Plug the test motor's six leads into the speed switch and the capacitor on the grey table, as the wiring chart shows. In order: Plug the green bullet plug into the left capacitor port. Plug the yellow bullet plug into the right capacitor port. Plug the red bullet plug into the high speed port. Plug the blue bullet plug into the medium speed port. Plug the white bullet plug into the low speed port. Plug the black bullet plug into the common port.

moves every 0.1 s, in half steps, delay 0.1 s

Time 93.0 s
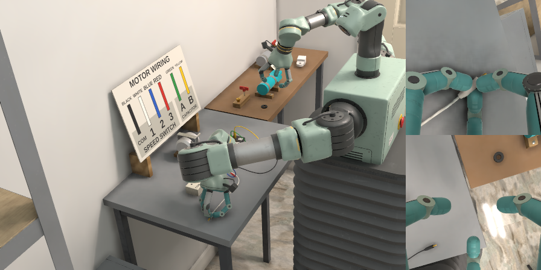C532 R548724709477594525596517523060t500463639i533519640m467519639e628663718 L480770566480587455464450421008t500512631i511496632m489496632e477693529

L501480496
L503468496m506502497
L502456498
L502446498
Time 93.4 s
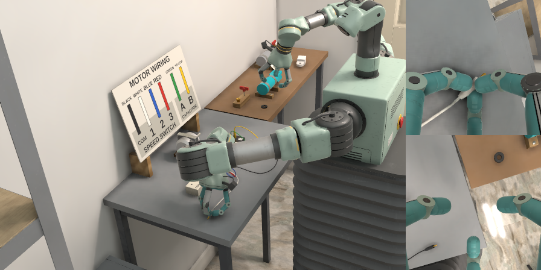C532 R548724709477594525596517523060t500463639i533519640m467519639e628663718 L479767565480587455464450421007t500511631i510496632m489495632e476691528

L500442500i494502496
L502456498m506501496
L500474498
hold
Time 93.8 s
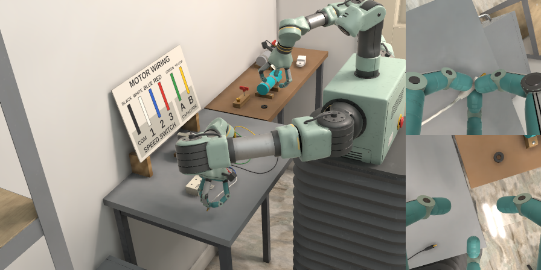C532 R548724709477594525596517523060t500463639i533519640m467519639e628663718 L479759565479587455464450421007t500511631i510496633m489495632e476685527

hold
Lt500500501
L502498498i494501496
L501494508508502501500
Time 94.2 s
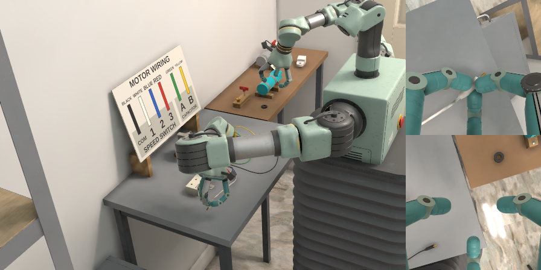C532 R548724709477594525596517523060t500463639i533519640m467519639e628663718 L479759565480587455464450421007t500511631i510496633m489495632e476684527

L496484524522504501500
L492472541538508504500
L487464557552512504500
L484460566560514505500
